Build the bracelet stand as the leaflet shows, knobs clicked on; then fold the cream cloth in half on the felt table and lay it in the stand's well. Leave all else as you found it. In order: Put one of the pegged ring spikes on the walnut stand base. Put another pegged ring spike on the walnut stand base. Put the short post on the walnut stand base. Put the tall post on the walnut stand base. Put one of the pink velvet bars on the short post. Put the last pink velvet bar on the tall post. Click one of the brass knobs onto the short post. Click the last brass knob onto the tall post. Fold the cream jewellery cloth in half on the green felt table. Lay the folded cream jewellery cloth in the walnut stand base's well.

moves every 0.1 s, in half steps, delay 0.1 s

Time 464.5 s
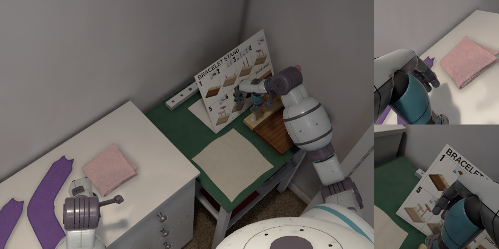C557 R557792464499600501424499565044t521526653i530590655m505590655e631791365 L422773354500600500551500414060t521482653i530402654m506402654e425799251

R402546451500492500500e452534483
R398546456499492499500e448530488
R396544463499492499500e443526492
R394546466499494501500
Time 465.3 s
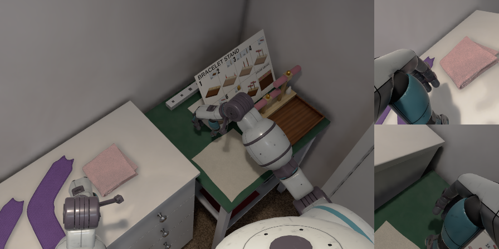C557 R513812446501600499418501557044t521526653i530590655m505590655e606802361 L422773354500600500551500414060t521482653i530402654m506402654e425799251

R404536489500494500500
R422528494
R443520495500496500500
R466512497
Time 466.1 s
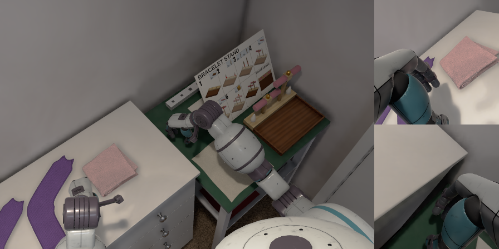C557 R491819443501600499415502553044t521526653i530590655m505590655e593803363 L422773354500600500551500414060t521482653i530402654m506402654e425799251

B499500499
B495495490
B487488473
B478480454
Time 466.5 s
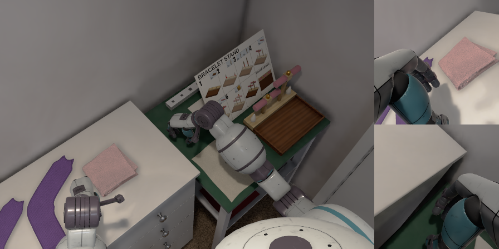C557 R498819444502600499417502556044t521526653i530590655m505590655e598803360 L426774357501600500548500413060t521482653i530402654m506402654e428799253

B471474441
B467471434
B468472435
B472476444
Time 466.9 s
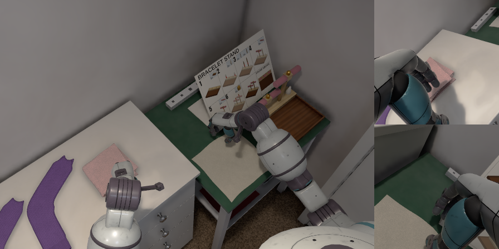C557 R548819444501600498428502570044t521526653i530590655m505590655e630803344 L462773371500600500532500405060t521482653i530402654m506402654e443799269

B480482459
B490491479
hold
hold
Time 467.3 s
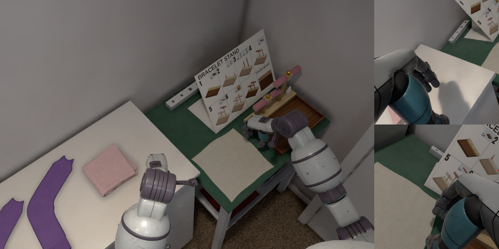C557 R568819441500600499434501575044t521526653i530589655m505590655e643803335 L477773374500600500525501403060t521482653i530402654m506402654e451799274

hold
hold
hold
hold
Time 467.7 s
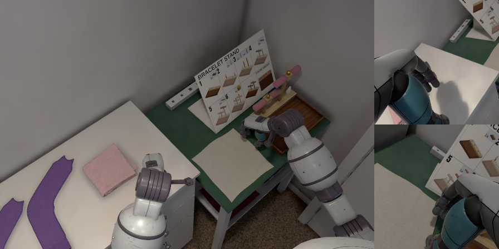C557 R566819441501600498433502575044t521526653i530589655m505590655e642803335 L475773375500600500525500403060t521482653i530402654m506402654e450799274

hold
hold
hold
hold
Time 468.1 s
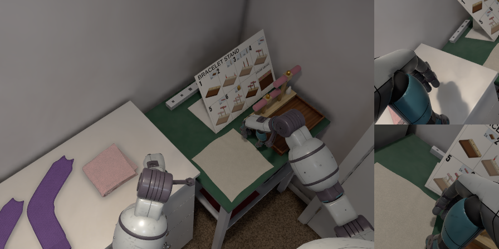C557 R567819441501600498434502575044t521526653i530589655m505590655e642803335 L476773375500600500525500403060t521482653i530402654m506402654e450799274

R501504499 L506472503t500497500i500502500m500502500e468472516
R501508499500502500500 L514452508t500495500i500505500m500505500e437442533
R500510500500504500500 L537462525500496500500e431428550
R499514499 L567498543499492499500t500496500i500505500m500505500e450436557
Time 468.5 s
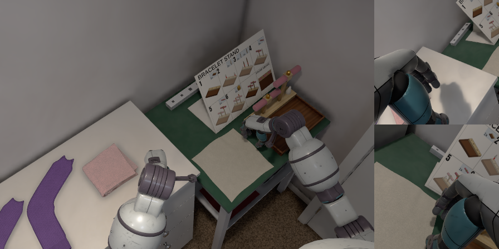C557 R567820441501600499434502575044t521526653i530589655m505590655e642803335 L478767376500600501525501403054t521479653i530405654m506405654e444793277

R500514500500504500500 L582534553500490500500t500496500i500504500m500504500e482462555
R501512501 L584552554500490500500e523498548
R501518499500502500500 L584570552499490499500t500499500m500501500e555528541
R501516499501502499500 L584568552501490499500t501492499i500506499m500503500e568536539
